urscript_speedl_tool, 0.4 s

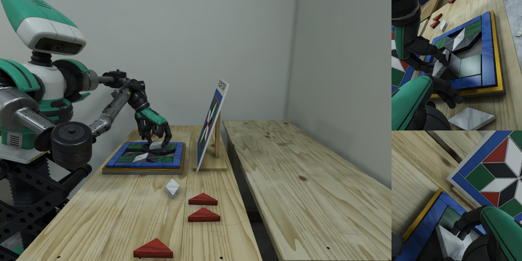R -149 305 910, -8 99 -7, 100 8 -1, 33, tips 15 23 124, 24 71 125, 7 72 125, -10 42 56, -22 41 51. L -227 311 1032, 0 100 1, -49 -1 87, 43, tips 15 -18 124, 24 -76 125, 6 -76 126, -10 -40 66, -22 -39 60. Base. Camera 1155, 0 27 96, 100 0 0

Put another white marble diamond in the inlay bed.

speedl(in_tool([-0.004, -0.002, 0.014, -0.18, 0.19, 0.00]), a=5) # right
rq_move(206) # right
set_thumb([0.000, 0.000, 0.000]) # right
set_index([0.000, 0.000, 0.000]) # right
set_middle([0.000, 0.000, 0.000]) # right
set_ring([0.000, 0.000, 0.000]) # right
set_little([0.000, 0.000, 0.000]) # right
speedl(in_tool([0.000, 0.000, 0.000, 0.00, 0.00, 0.00]), a=5) # left
rq_move(140) # left
set_thumb([0.000, 0.000, 0.000]) # left
set_index([0.000, 0.000, 0.000]) # left
set_middle([0.000, 0.000, 0.000]) # left
set_ring([0.000, 0.000, 0.000]) # left
set_little([0.000, 0.000, 0.000]) # left
set_base([0.000, 0.000, 0.000])
